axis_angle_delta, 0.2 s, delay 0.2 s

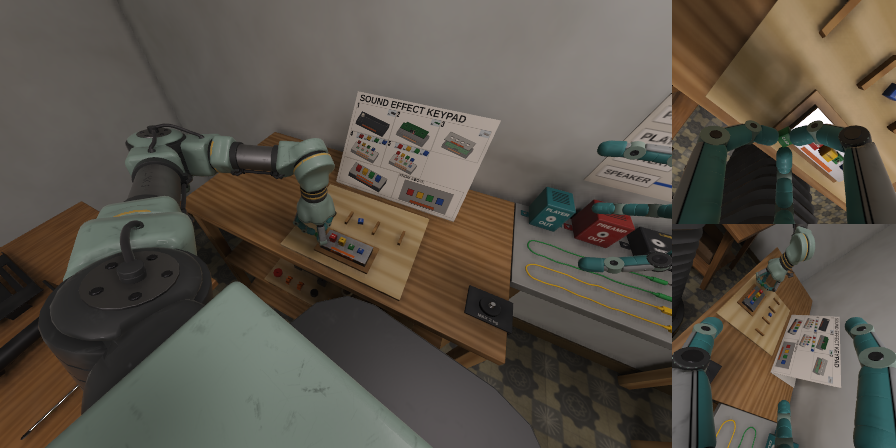R 478 -106 341, 6 87 -49, 90 16 40, 142, tips 0 -82 147, 71 41 147, -71 41 147. L 374 326 55, 1 0 -100, 99 -10 1, 15, tips 0 16 132, 13 -8 133, -14 -8 132. Base. Camera 86 48 570, 52 39 -76, 60 -80 0

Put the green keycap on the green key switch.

right position: 0.1 -0.1 -0.1
left position: 3.0 -8.1 0.8; rotation: -0.01 0.00 1.00 13.4; gripper: 0.1; thumb: 0.0 -0.3 -0.2; index: -0.6 0.3 -0.4; middle: 0.5 0.3 -0.4
base: 0.0 0.0 0.0
